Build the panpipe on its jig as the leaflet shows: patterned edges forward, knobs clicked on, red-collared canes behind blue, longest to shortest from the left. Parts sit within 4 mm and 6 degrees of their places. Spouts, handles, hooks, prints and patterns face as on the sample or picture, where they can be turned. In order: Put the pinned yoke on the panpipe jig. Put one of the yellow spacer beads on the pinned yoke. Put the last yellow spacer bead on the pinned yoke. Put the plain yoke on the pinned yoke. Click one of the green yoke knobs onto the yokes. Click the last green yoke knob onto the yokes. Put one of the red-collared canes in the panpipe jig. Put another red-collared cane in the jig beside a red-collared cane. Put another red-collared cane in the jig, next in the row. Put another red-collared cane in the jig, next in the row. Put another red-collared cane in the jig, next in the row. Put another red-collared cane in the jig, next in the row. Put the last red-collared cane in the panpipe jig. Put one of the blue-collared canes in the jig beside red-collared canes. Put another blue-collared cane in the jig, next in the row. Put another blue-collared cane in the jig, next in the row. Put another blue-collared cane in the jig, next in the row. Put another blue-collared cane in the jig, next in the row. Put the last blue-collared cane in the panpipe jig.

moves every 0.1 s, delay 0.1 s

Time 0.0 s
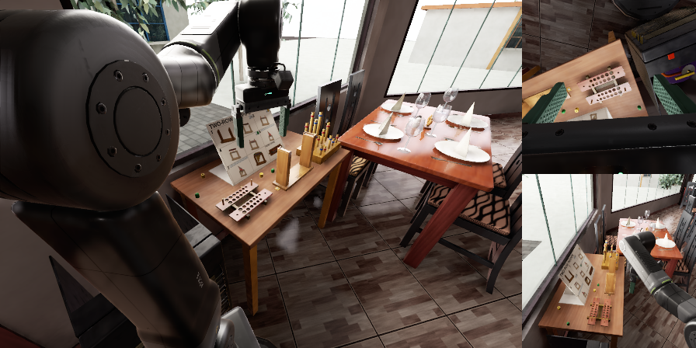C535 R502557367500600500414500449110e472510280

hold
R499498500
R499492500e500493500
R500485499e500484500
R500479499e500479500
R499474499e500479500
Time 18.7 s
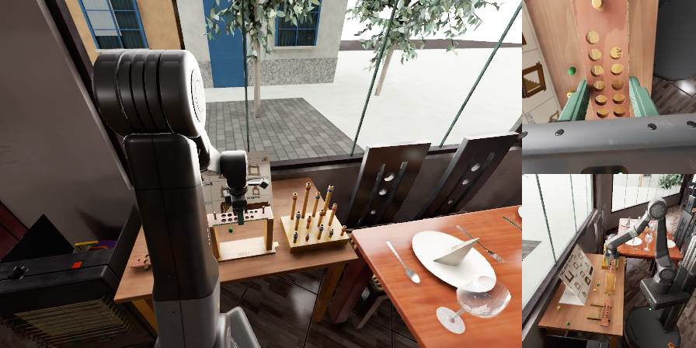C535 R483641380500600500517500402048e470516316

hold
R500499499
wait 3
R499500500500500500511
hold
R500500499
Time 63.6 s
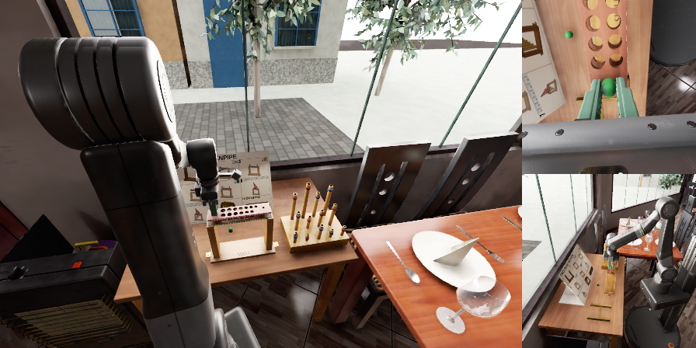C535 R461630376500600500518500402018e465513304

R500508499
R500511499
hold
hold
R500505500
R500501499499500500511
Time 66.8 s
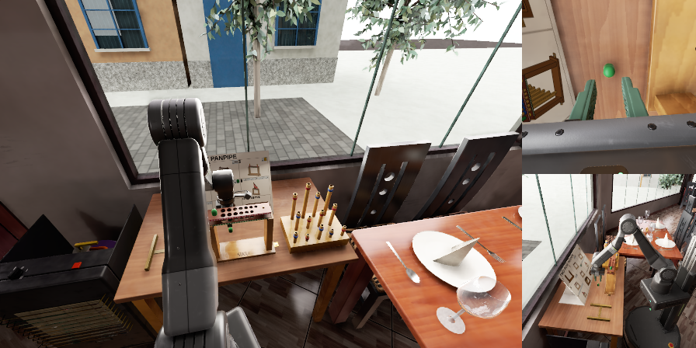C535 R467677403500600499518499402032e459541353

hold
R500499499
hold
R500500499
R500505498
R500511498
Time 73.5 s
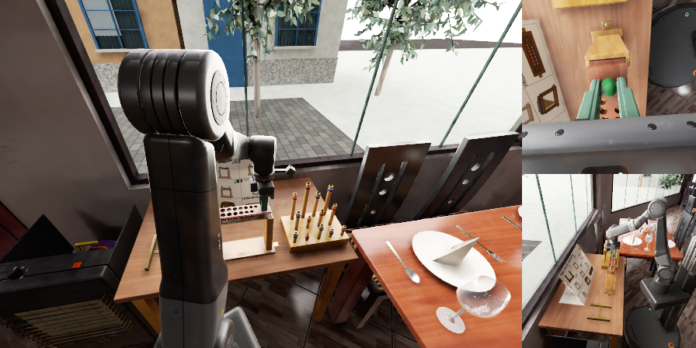C535 R503631383500600499517499401028e477516315

hold
R500499499
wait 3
R499492499
R500483500
R505471503
R513466508
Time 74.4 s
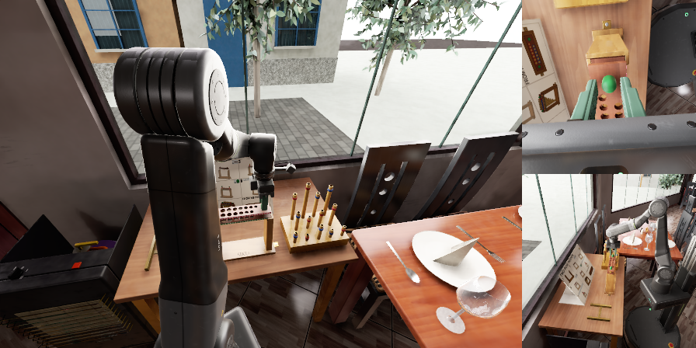C535 R504628383500600500517500402029e477516313

R525474516
R536487524
R541494528
R542495528
R542496527
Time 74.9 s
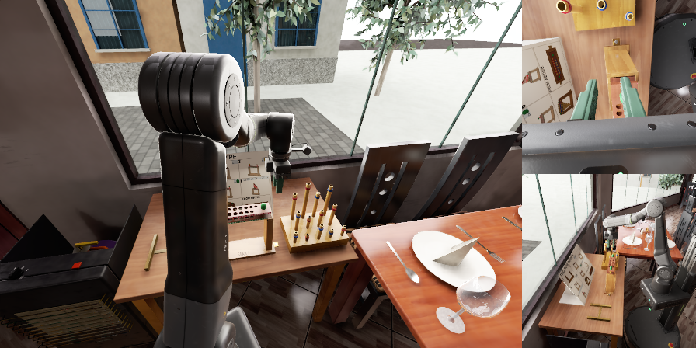C535 R518617393500600499517499402029e482518318

R542496527
R542496528
R541497527
R536505524
R529513519
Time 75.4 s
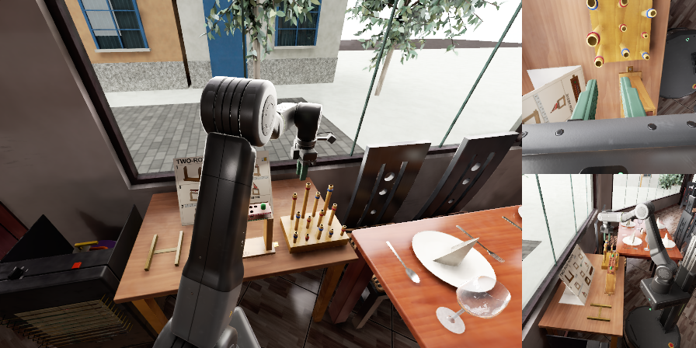C535 R539615407500600499517499402029e494528334

R516517510
R506515503
R500508499
R499502499
hold
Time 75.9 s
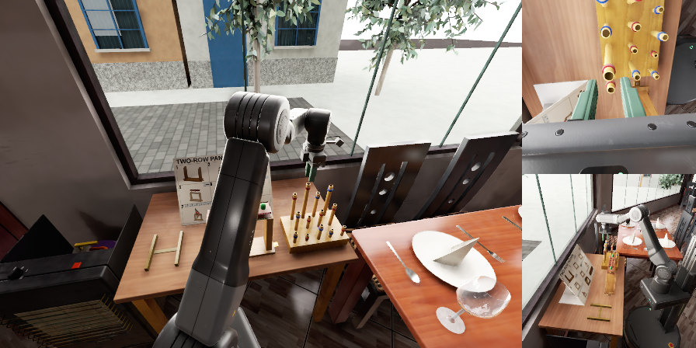C535 R549622414500600499517499402029e500535341

hold
R500505499501500500500
R500511499
R500516498
R499518499
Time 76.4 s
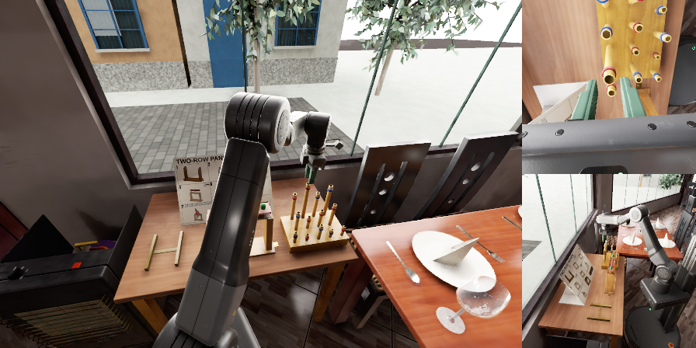C535 R549625414500600500517500402029e500535342

R499516499
R499512499
R500506498
hold
R500499499
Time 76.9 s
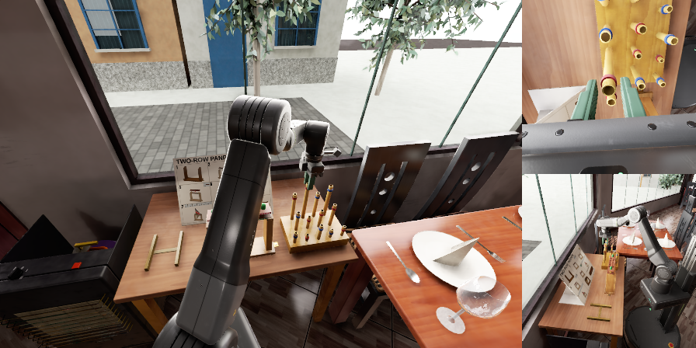C535 R549632414500600500517500402029e501537344

R499499499500500500482
hold
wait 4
R500499499500500499494
hold
hold
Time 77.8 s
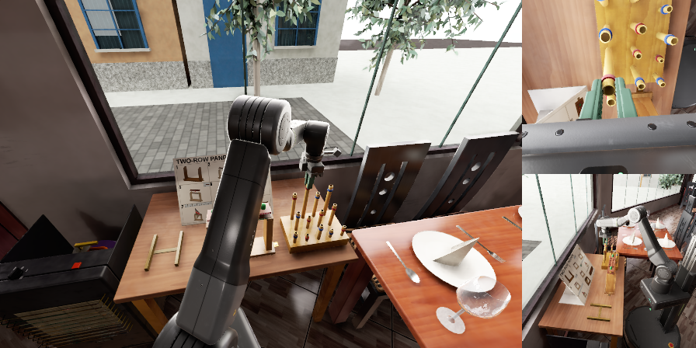C535 R549632414500600500517500402016e501537344

R500490499
R500480499
R499471499
R499465499
R499457499
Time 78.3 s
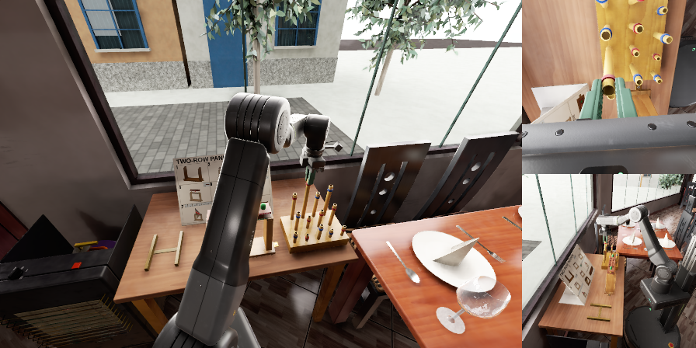C535 R549625414501600500517500402016e500535342

R499452498
R499448498
R498445498
R493445496
R487446494
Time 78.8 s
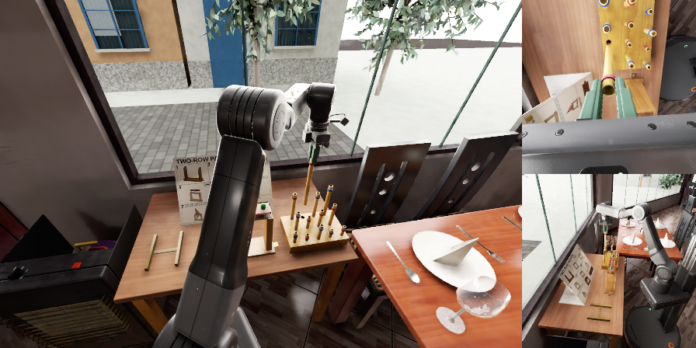C535 R549599414501600500517500402016e497531337

R480449491
R473454488
R465460484
R459467481
R454476480
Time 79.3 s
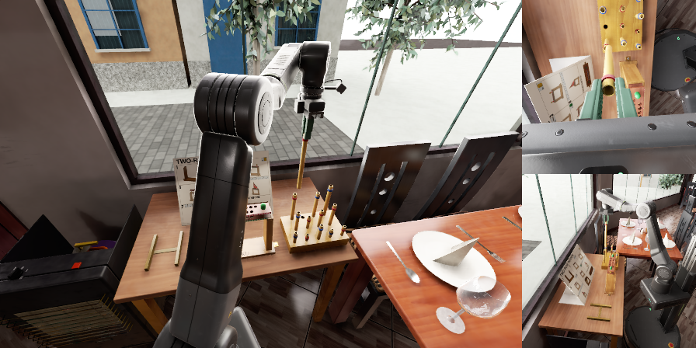C535 R537574409501600500517500402016e490524329

R451483479500500501500
R449489478
R449492477
R449493478
R449493478
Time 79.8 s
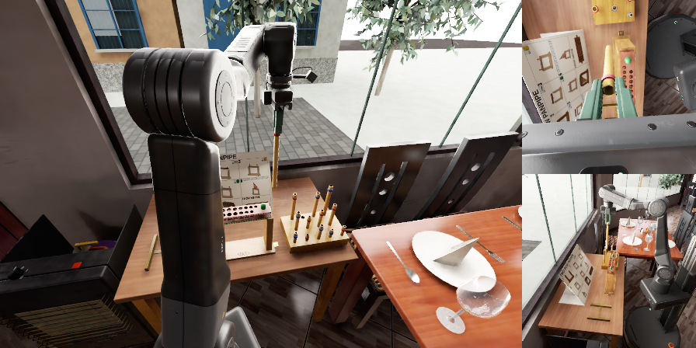C535 R511565398500600500517500401016e478515312

R448494478
R448494477
R448493477
R450495478
R454503480
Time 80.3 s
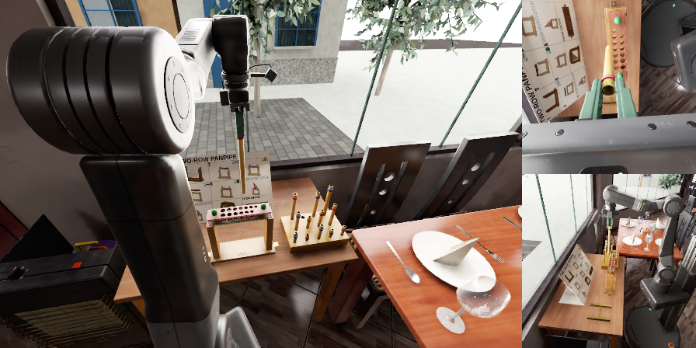C535 R484562387501600500517500402016e471511295

R461511484
R476516490
R491516496
R499511499
hold
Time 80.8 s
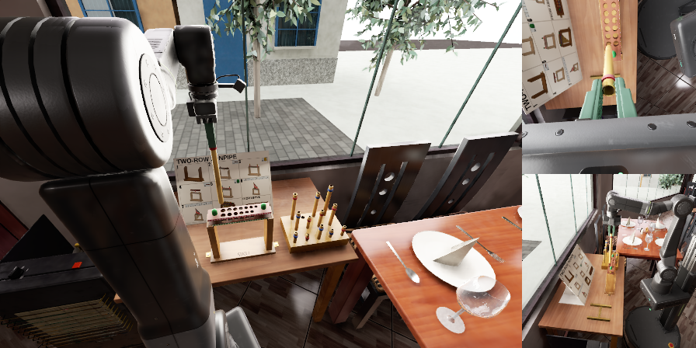C535 R467568380500600500517500401016e470510287

hold
hold
R501507500
R502514500
R502517500
R501516499
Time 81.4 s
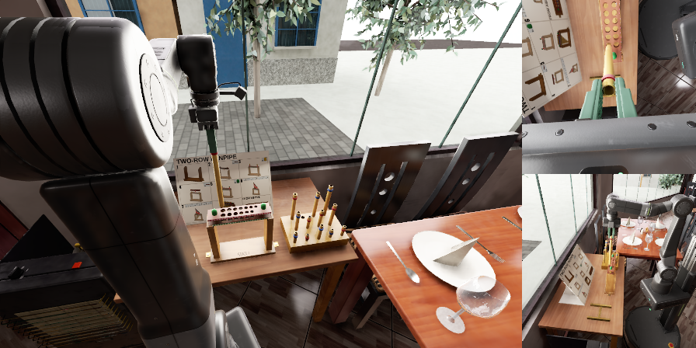C535 R468571380500600500517500402016e470510288

R500513499
R500509499
R500505499
hold
hold
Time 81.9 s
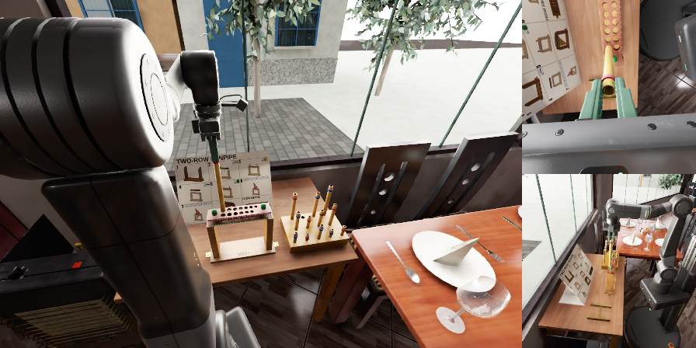C535 R468578380500600500517500402016e470510288

hold
R499504500
R499509500
R499512499
R500512499
R500512499
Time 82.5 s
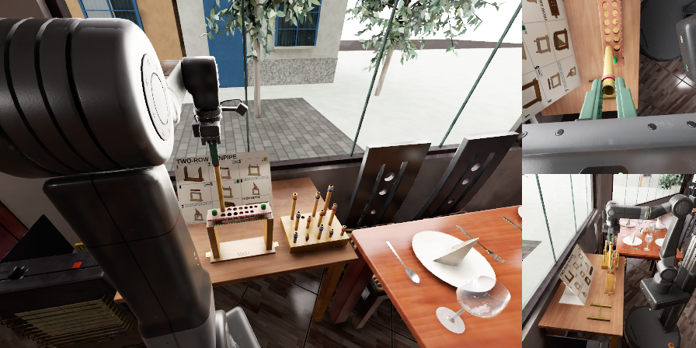C535 R468581380500600500517500402016e470510288

R500512500
R499512499
R499513499
R499513499
R500515499
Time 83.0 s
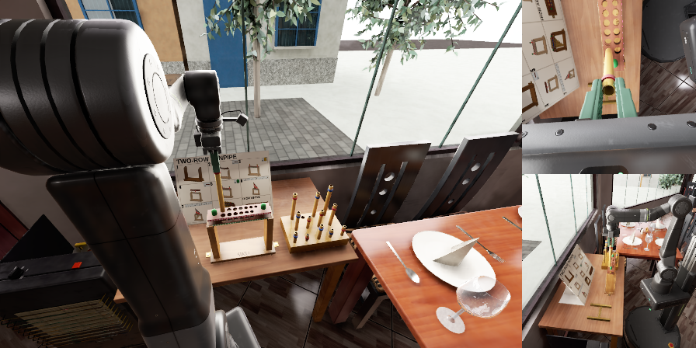C535 R468588380500600500517500402016e470510290

R500522500
R500531500
R500539500
R500544499
R500546499
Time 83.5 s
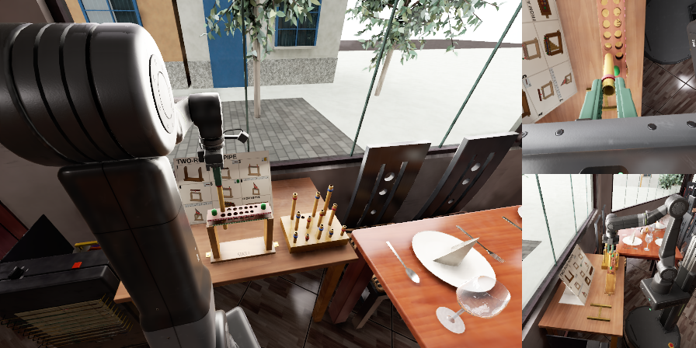C535 R468603380500600500517500402016e469511294

R499545499
R499540499
R500533499
R500522499
R500513499500500500510
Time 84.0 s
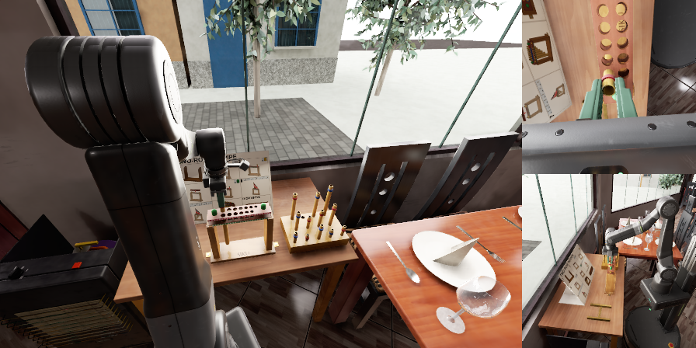C535 R468626380500600500517500402016e467513305

R500506499500500500506
hold
hold
hold
hold
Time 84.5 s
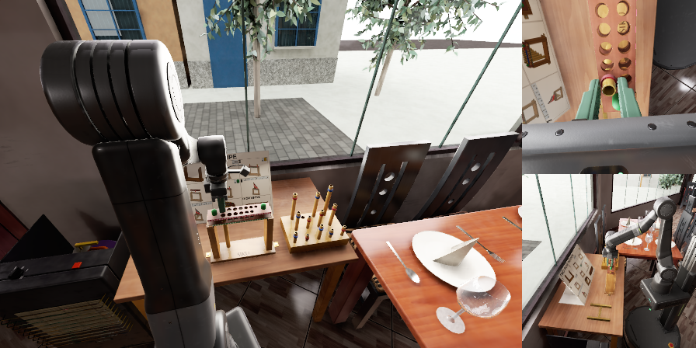C535 R468629380500600500517500402022e466514307

hold
hold
R500492499
R501483500
R507473502
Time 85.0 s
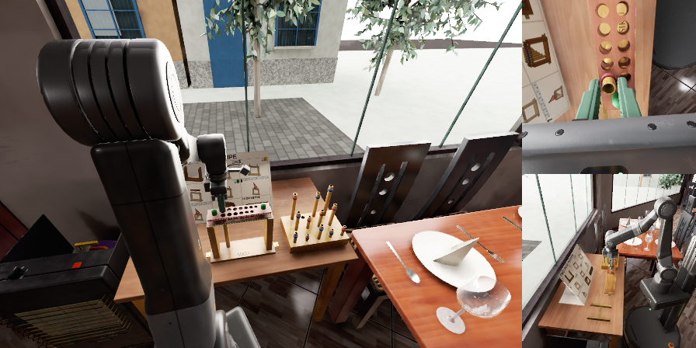C535 R468627380500600500517500402022e466514306

R515469506500500500505
R528480513
R540495518
R546504521
R546506521
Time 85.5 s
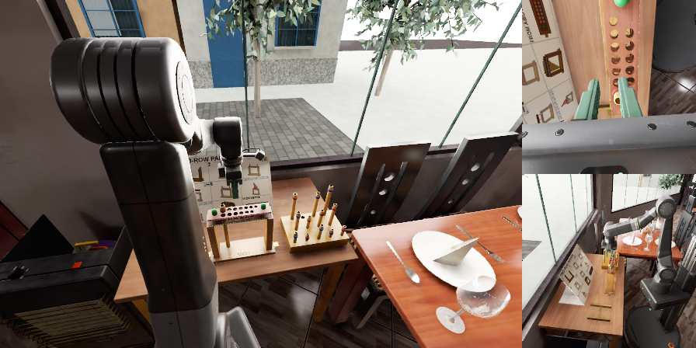C535 R482618386500600500517500402027e470513306

R546507521
R546506520
R545506520
R545506520
R546506520
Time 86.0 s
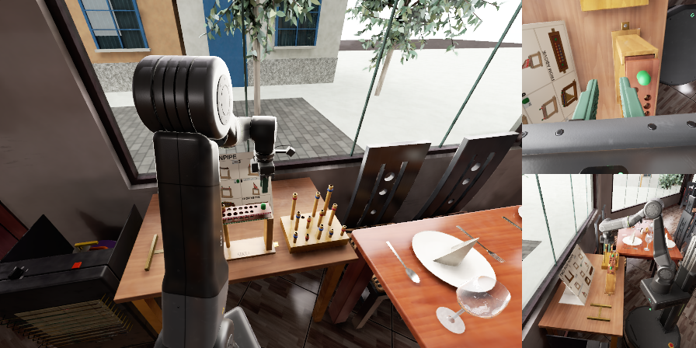C535 R504621397499600499517500402027e478518320

R546505520
R545505520
R543507520
R537514517
R529521513
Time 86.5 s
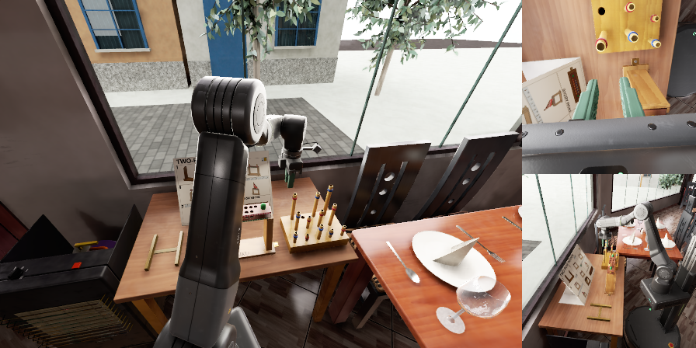C535 R531626409500600499517500402027e489527334

R516521507
R506516502
R500508499
hold
hold
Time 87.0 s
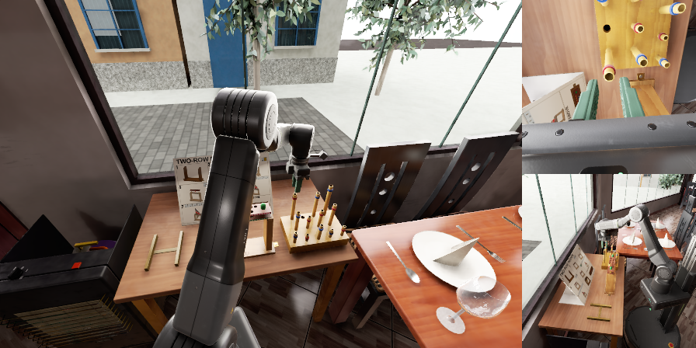C535 R537634412500600500517500402027e494533341

hold
R500505498
R500511498
R499516499
R499518499
R499516499
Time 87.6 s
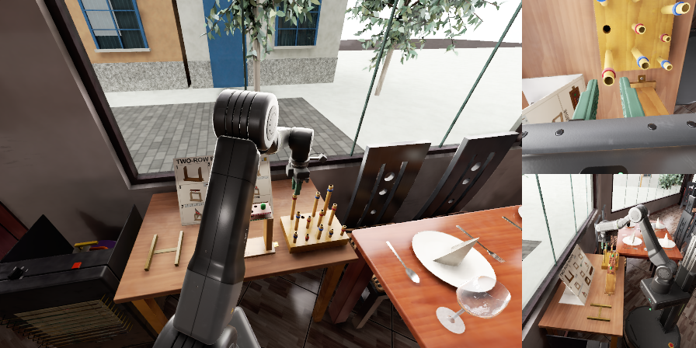C535 R537639412500600500517500402027e495534343

R500511499
R500506498
hold
hold
R499499499500500500483
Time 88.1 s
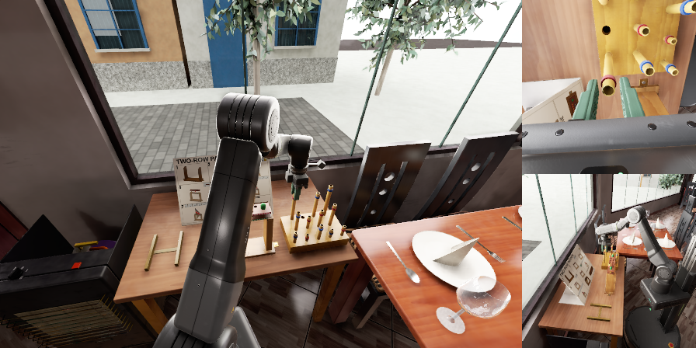C535 R537644412500600500517500402027e496536345

hold
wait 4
R500499499500500500494
hold
R500499499501500500504
hold
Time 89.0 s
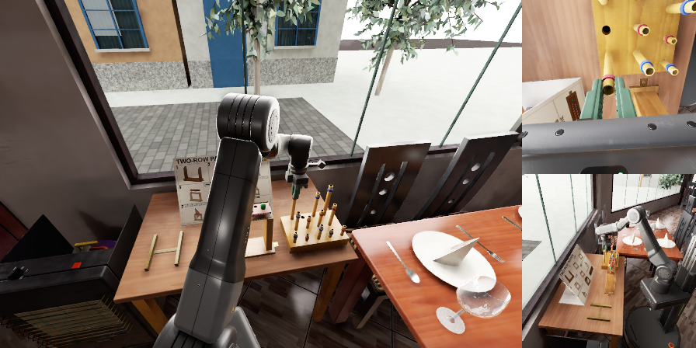C535 R537644412500600499517499402015e496536345

hold
hold
hold
R499491499
R499481499
R499471499
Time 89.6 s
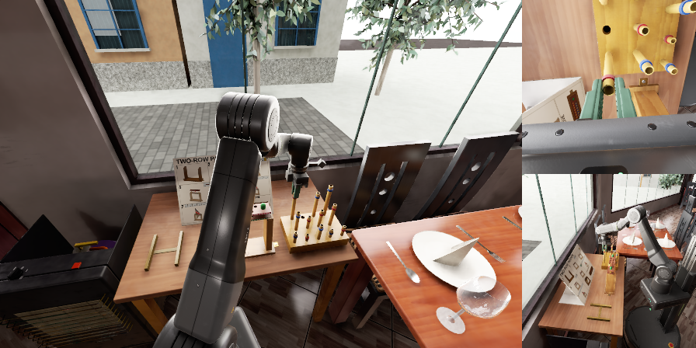C535 R537642412500600500517500402015e495536344

R500465499500500500500
R498459498
R495455497
R489451494
R482451490
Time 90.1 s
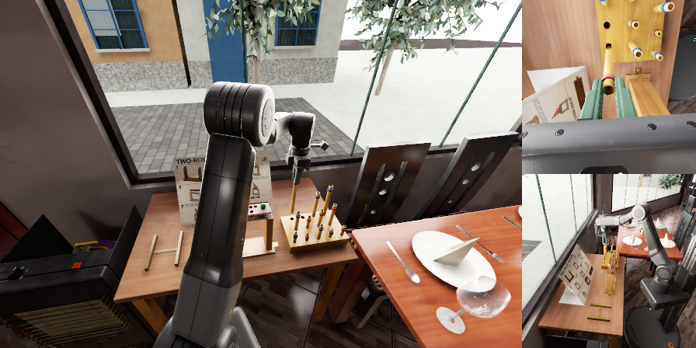C535 R535621411500600500517500402015e493530337

R474454486
R468459484
R463464481
R460468479
R458470479
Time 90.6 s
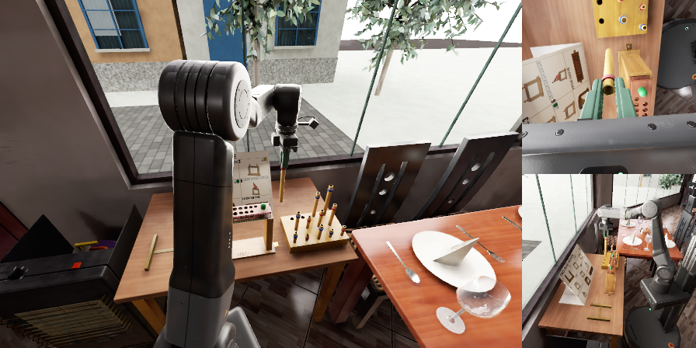C535 R522601405500600500517500402015e483520323

R458471479
R458471479
R458471478
R458471478
R458471479
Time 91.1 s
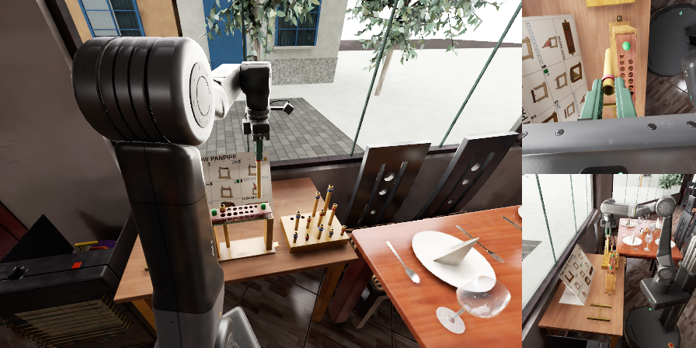C535 R497584393500600500517500402015e475513305

R458471479
R459475479
R463493481
R469511485
R482519492
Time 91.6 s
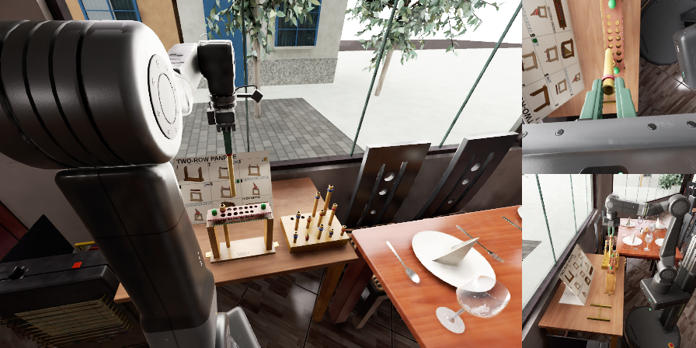C535 R476574382500600500517500402015e471510291

R494517497
R499511499
hold
hold
hold
R500507500
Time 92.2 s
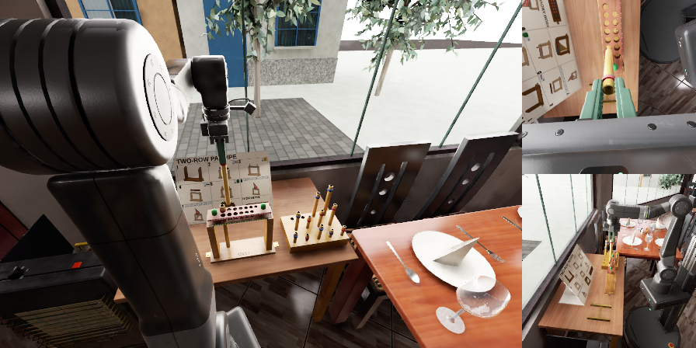C535 R473580381500600500517500402015e470510289

R500514500
R500517500
R500516499
R500513499
R499509499
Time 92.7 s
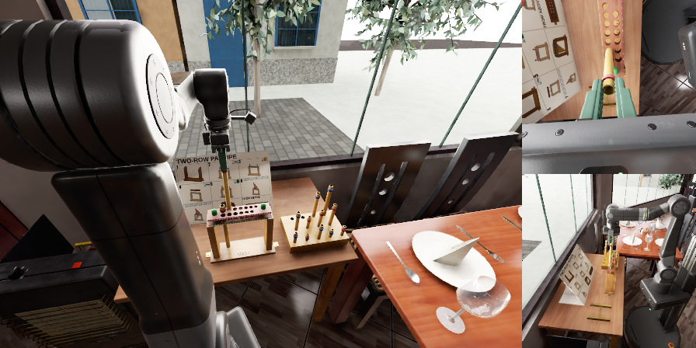C535 R473588381500600500517500402015e470510290

R499505499
hold
hold
hold
R500504500
R500509499
